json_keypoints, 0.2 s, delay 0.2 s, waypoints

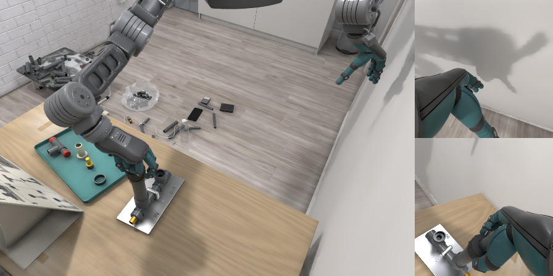R 610 -519 197, 1 0 -100, 47 88 0, 48, tips 15 14 125, 24 78 126, 6 77 126, -10 40 66. L 557 128 317, -2 -6 -100, -8 -100 6, 96, tips 15 12 123, 21 -106 124, 4 -106 125, -13 -107 122. Base. Camera 1078 -514 766, -66 25 -71, 31 95 5
{"right": {"points": [608.9, -518.8, 317.2, 593.5, -549.2, 197.1, 625.9, -488.9, 197.2], "thumb": [14.9, 14.3, 124.7], "index": [23.6, 78.0, 125.7], "middle": [6.4, 77.4, 125.7], "ring": [-9.8, 40.0, 65.7]}, "left": {"points": [560.1, 135.2, 436.7, 552.6, 70.6, 320.4, 561.7, 186.1, 313.5], "thumb": [15.0, 12.0, 123.1], "index": [21.1, -105.7, 124.2], "middle": [4.0, -106.2, 125.3], "ring": [-12.6, -106.9, 121.5]}, "base": [0.0, 0.0, 0.000]}

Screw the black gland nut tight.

{"right": {"points": [609.0, -519.5, 316.7, 598.6, -540.8, 196.8, 620.3, -499.5, 196.6], "thumb": [15.8, 27.4, 122.4], "index": [23.2, 68.9, 124.3], "middle": [6.3, 67.8, 123.5], "ring": [-9.8, 40.6, 65.0]}, "left": {"points": [560.2, 135.4, 436.3, 552.6, 70.7, 320.0, 561.6, 186.1, 313.0]}, "base": [0.1, -0.1, 0.001]}
